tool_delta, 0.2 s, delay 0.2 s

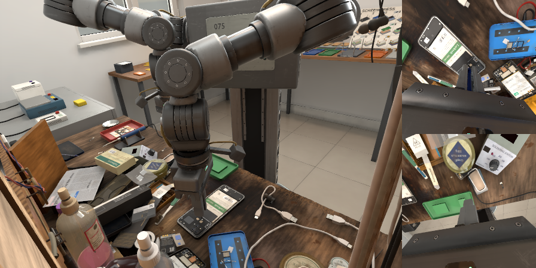R -108 333 635, 0 100 0, -68 0 73, 0. L -45 380 382, 0 100 0, -26 0 -97, 8. Base. Camera 425, -5 47 88, 99 11 0

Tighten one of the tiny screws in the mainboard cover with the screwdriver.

R500500500 L500500500500500395492 B500500500
